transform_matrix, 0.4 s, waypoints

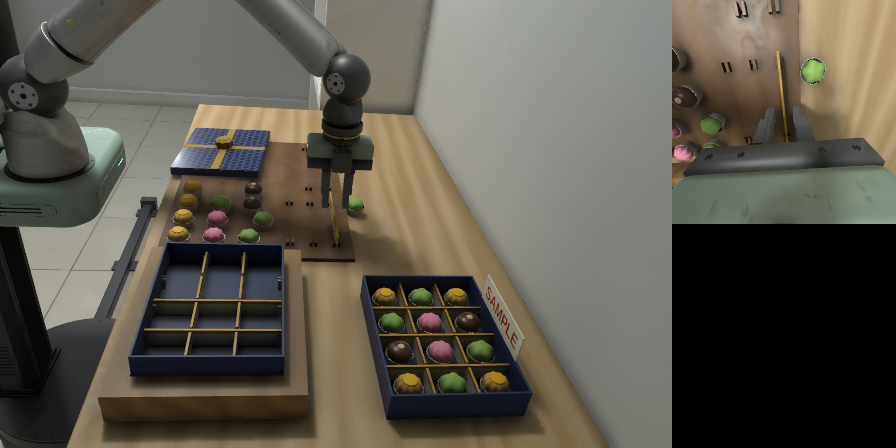R 601 -183 57, 0 0 -100, 100 0 0, 26. Base. Camera 489 -1022 528, 12 84 -52, 99 -9 8
matrix: 0.003 1.000 0.002 0.601 1.000 -0.003 0.001 -0.183 0.001 0.002 -1.000 0.057; gripper: 0.026
base: 0.000 0.000 0.000

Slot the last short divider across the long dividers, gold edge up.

matrix: -0.006 1.000 0.002 0.600 1.000 0.006 0.001 -0.183 0.001 0.002 -1.000 0.030
